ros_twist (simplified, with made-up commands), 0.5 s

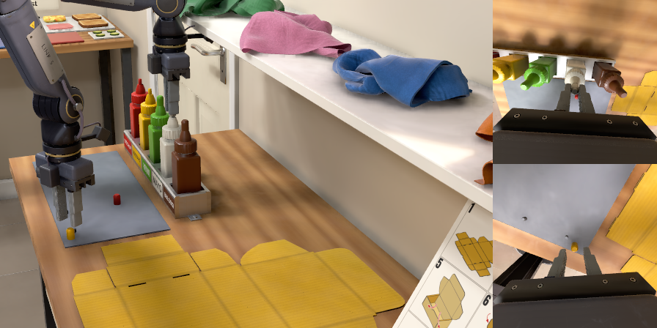R 338 -200 51, 0 0 -100, 50 -87 0, 31. L 587 -59 196, -1 0 -100, 0 -100 0, 14. Base. Camera 160 -1517 678, 35 86 -37, 93 -38 0

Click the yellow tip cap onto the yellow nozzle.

right_twist: {linear: {x: 0.001, y: 0.001, z: -0.047}, angular: {x: 0.00, y: 0.01, z: 0.00}}
right_gripper: {position: 0.000}
left_twist: {linear: {x: -0.001, y: 0.001, z: -0.035}, angular: {x: 0.00, y: -0.01, z: 0.00}}
left_gripper: {position: 0.000}
cmd_vel: {linear: {x: 0.000, y: 0.000}, angular: {z: 0.000}}
